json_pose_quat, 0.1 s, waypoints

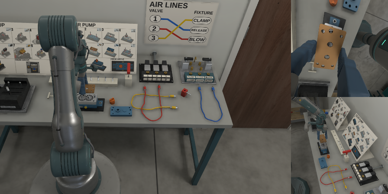R 453 182 987, -13 -3 -99, -95 -29 14, 59. Camera -330 -312 1928, 66 14 -73, 27 -96 6
{"arm": {"position": [0.453, 0.182, 0.987], "rotation": [0.053, 0.802, -0.594, -0.042], "gripper": 0.059}}

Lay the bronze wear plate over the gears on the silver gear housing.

{"arm": {"position": [0.454, 0.177, 0.975], "rotation": [0.056, 0.802, -0.593, -0.039], "gripper": 0.049}}
